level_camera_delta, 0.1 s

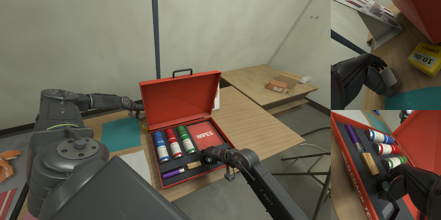R 220 600 214, 0 100 0, -70 0 72, 28, tips 12 19 104, 18 59 106, 3 60 105, -11 53 102, -23 55 92. L -169 612 535, 0 100 0, -80 0 -61, 64, tips 12 -1 104, 18 -78 106, 3 -78 106, -10 -78 102, -23 -77 91. Base. Head 35 46. Camera 645, 0 72 70, 100 0 0

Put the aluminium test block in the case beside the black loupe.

R500502500500500500485t502521494i499486496m501492497r500500500l500500500 L500503500500500500499t500500500i500501500m500500499r500500500l500498500 B500500500
